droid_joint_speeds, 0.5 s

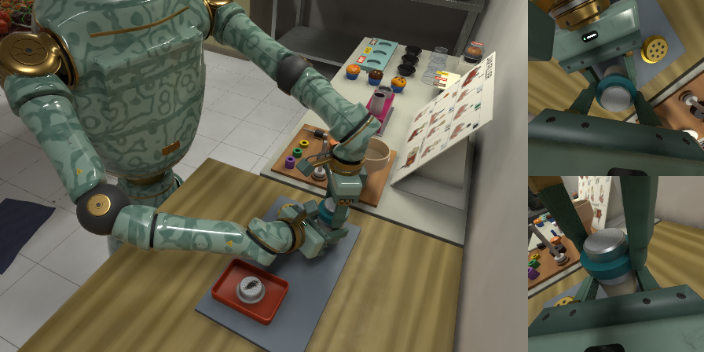R joints 66 14 -69 59 -68 41 -85, 625 62 60, 24 91 -33, 97 -26 0, 57. L joints 84 -1 -57 46 100 -127 -55, 623 56 109, -1 0 -100, -67 74 0, 65. Torso joints 286. Base. Camera 846 -494 692, -45 60 -66, 77 64 5

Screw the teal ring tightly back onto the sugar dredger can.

[0.00, 0.00, 0.00, 0.00, 0.00, 0.00, 0.00, 0.58, -0.01, 0.01, 0.01, 0.02, 0.00, 0.00, -0.12, 0.48, 0.000, 0.000, 0.000, 0.000]
